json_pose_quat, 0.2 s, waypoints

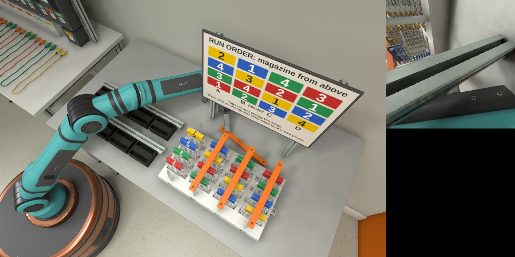R 987 -160 34, -27 -83 -49, 15 47 -87, 0. Base. Camera 694 -546 905, 16 45 -88, 92 -40 -3
{"arm": {"position": [0.987, -0.160, 0.034], "rotation": [0.080, -0.136, -0.852, 0.499], "gripper": 0.000}, "base": [0.000, 0.000, 0.000]}

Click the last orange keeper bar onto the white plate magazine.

{"arm": {"position": [0.988, -0.158, 0.025]}}
